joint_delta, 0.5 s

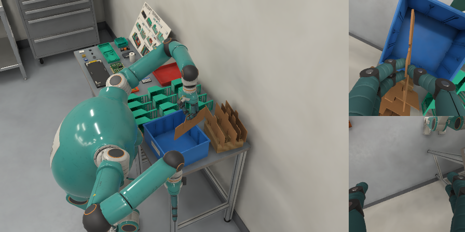R joints 106 124 -55 129 124 -100 -53, 299 -381 1042, -1 0 -100, 0 100 0, 126, tips 0 -75 146, 12 74 147, -12 74 147. L joints 128 61 -68 113 116 -93 38, 408 70 1040, 0 -10 -100, -70 71 -7, 0, tips 0 7 144, 12 -7 146, -12 -7 146. Torso joints 394. Base. Camera 243 -1112 2201, 6 71 -70, 100 -8 0

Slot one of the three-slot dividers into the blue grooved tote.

R500500500500500500501500 L499482533566541508408500t500474484i500521489m500521489
